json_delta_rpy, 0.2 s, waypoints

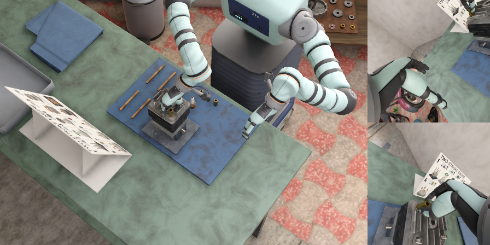R 639 36 241, 1 0 -100, 87 -50 1, 8, tips 13 25 104, 13 55 105, 5 38 58. L 539 307 286, 0 0 -100, -98 18 0, 81, tips 13 7 104, 17 -86 105, 3 -86 105. Base. Camera 1276 623 1719, -37 -31 -87, -62 79 -2

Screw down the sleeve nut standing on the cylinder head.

{"right": {"position": {"x": 0.0, "y": -0.1, "z": 0.0}, "grip": 0.05, "thumb": {"thumb_x": -10.8, "thumb_y": 3.6, "thumb_z": 0.1}, "index": {"index_x": 9.8, "index_y": -3.5, "index_z": 0.0}, "middle": {"middle_x": 0.0, "middle_y": -0.1, "middle_z": -0.8}}, "left": {"position": {"x": 0.0, "y": -0.3, "z": 0.1}, "thumb": {"thumb_x": 0.1, "thumb_y": 0.4, "thumb_z": -0.1}, "index": {"index_x": 0.0, "index_y": 0.1, "index_z": -0.2}, "middle": {"middle_x": -0.1, "middle_y": 0.2, "middle_z": 0.0}}}
